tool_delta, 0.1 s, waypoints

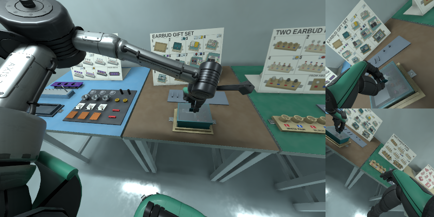R 470 186 -43, 0 100 0, 15 0 99, 96, tips 15 -12 123, 21 106 124, 4 106 125, -13 107 122, -28 104 102. L 108 337 311, -4 100 -1, -14 -2 -99, 0, tips 16 -39 124, 24 -54 125, 7 -54 125, -10 -43 55, -22 -42 51. Base. Camera 421, -6 72 69, 100 8 0

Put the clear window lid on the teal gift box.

R500501500499500500500t500500500i500500500m500500500r500500500l500500500 L500500501501499500502t500501500i500499500m500499500r500500500l500500500 B500500500
